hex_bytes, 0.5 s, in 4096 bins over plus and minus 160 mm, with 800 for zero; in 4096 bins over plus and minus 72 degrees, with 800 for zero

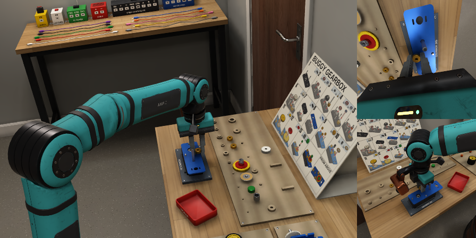R -24 862 1192, 0 100 0, -99 0 -17, 20. Camera 928, -5 53 85, 99 10 0

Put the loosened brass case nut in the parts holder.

8047FC7FF8037FC188FFF
